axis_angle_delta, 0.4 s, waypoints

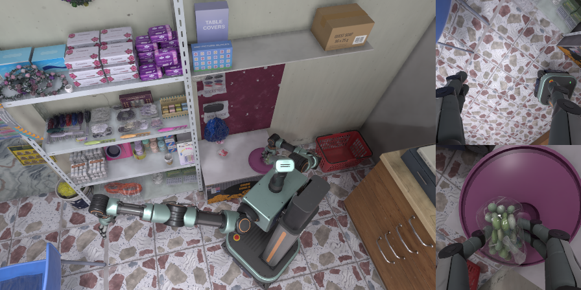R 358 -464 419, -1 7 -100, 98 18 0, 39, tips 0 -33 145, 12 22 145, -12 25 147. L 479 658 975, 0 0 -100, 0 -100 0, 126, tips 0 75 145, 12 -74 147, -12 -74 147. Camera -185 638 2286, 40 -40 -82, -71 -70 0

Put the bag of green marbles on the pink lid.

right position: -0.3 0.1 -0.5; rotation: 0.08 0.94 -0.32 0.6; gripper: 7.5; thumb: 0.0 -1.3 0.0; index: 0.0 2.5 0.1; middle: 0.0 2.1 -0.1
left position: 0.0 -0.1 0.1; rotation: 0.81 -0.57 -0.09 0.1
